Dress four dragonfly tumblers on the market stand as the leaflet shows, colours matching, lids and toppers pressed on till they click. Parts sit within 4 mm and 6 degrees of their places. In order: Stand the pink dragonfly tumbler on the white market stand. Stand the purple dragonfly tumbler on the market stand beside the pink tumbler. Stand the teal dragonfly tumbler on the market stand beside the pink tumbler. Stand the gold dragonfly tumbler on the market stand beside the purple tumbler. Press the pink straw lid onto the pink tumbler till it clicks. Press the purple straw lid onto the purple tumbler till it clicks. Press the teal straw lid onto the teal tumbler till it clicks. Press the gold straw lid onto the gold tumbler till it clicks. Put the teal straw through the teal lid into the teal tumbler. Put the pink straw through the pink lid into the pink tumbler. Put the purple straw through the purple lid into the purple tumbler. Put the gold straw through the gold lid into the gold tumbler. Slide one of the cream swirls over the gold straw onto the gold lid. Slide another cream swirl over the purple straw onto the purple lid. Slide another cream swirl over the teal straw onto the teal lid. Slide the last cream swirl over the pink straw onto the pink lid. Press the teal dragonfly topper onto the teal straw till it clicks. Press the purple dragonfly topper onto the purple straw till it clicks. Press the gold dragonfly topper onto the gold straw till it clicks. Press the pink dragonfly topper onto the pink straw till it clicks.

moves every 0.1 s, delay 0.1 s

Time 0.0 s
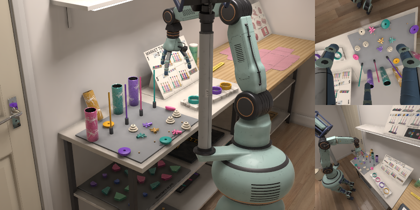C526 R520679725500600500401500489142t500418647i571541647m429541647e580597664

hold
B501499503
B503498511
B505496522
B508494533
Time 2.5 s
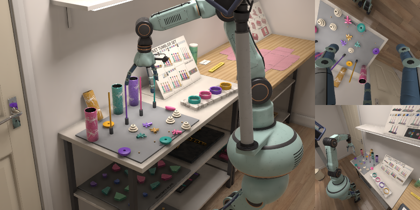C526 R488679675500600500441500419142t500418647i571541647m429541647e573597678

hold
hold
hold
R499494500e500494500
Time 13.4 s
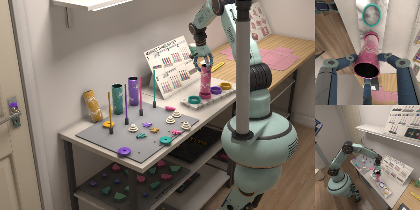C526 R571713806524597504479501598053t500466646i531518646m471516646e580606734

R500513500
R500512500
R500510500
R500508500
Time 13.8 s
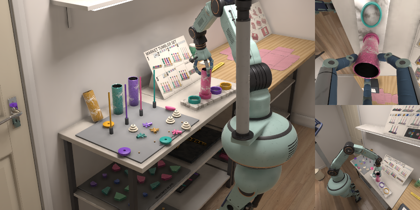C526 R571719806524597504479501598053t500466646i531517646m471516646e579608736

R500505500
hold
hold
Rt500509498i489492497m510493497
Rt500499500i499500500m501500500
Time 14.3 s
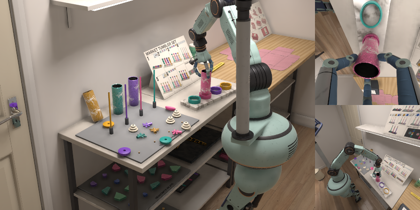C526 R571721806524597504479501598053t500466646i531517646m471516646e579609737

Rt500498500i502501500m498501500
Rt500496500i503502500m497502500
Rt500493500i506504500m493504500
Rm493504500
Ri503502500m495503500
Rt500499500m498501500
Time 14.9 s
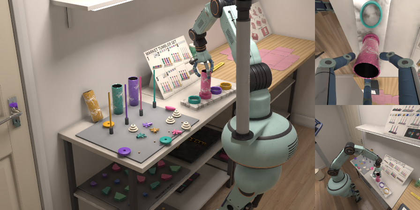C526 R571721806524597504479501598068t500458647i537521647m465520646e579609737

hold
hold
R500488500
R500476500
R500466499
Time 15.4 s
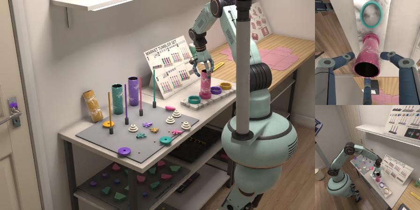C526 R571721806524597504479501598070t500457647i537521647m463521646e579608736

R500463499
R500468500499500500500
R500476501
R500487501
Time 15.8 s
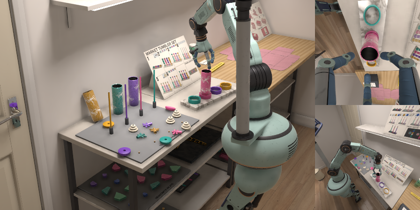C526 R571705806524597504479501598070t500457647i537521647m463521646e581602731

R500496500500500500500
hold
hold
B500501500
B502504499
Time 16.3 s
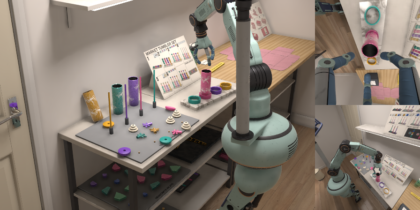C526 R571701806524597504479501598070t500457647i537521647m463521646e582601730

B503505499
hold
hold
hold
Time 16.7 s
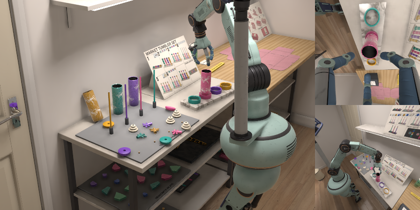C526 R569701805524597504479501598070t500457647i537521647m463521646e580601729

hold
hold
hold
hold
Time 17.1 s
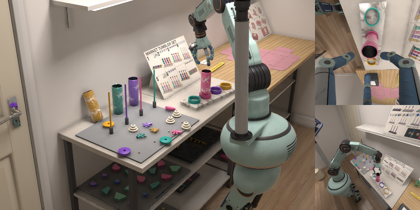C526 R570701805524597504479501598070t500457647i537521647m463521646e580602729

hold
R486500500500499502500t500495500i504503500m495503500
R470500500500497504500
R455501500500495505500
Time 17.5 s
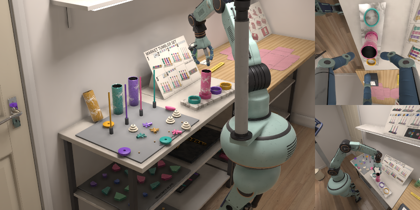C526 R568701805522597504479501598072t500456647i538522647m462522646e580602729

R444501499500495507500
R438500498500494508500i501500500
R437501498500493508500
R437501498501493509500
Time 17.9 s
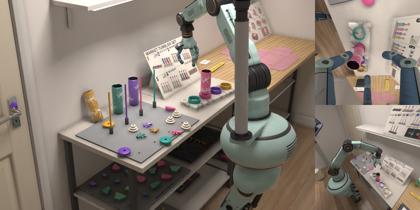C526 R545702805513599505471499596080t500452647i541524647m458524646e572605730

R436502497501492509500
R436502496501492509500
R436502495501491509500
R436503493501491509500
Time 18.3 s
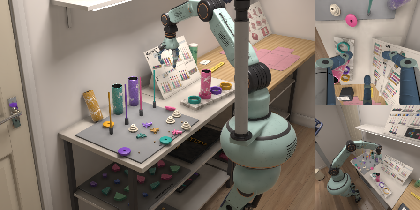C526 R521702804502600507462495592080t500452647i541524647m458524646e563612731

R437505490502491508500
R438507485501492507500
R440509481500493506500
R444512477500494503500
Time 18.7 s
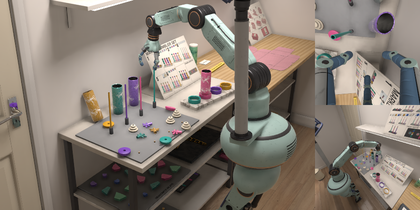C526 R489704799489599508450488586080t500452647i541524647m458524646e552621730

R451514476500495501500
R467515483499497500500
R484515492499498499500
R495509497
